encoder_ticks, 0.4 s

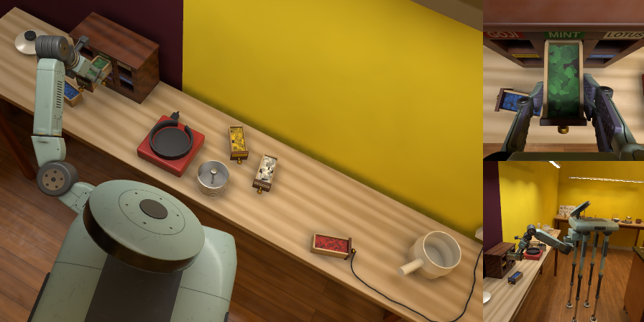R joints -77 104 62 63 77 96 24, 739 388 158, 45 -14 -88, -30 -95 0, 53. Torso joints 550. Base. Camera -195 -147 1377, 51 -1 -86, 18 -98 12
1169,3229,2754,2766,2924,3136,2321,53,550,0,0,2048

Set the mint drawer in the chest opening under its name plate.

1212,3237,2767,2725,2934,3127,2323,44,550,0,0,2048
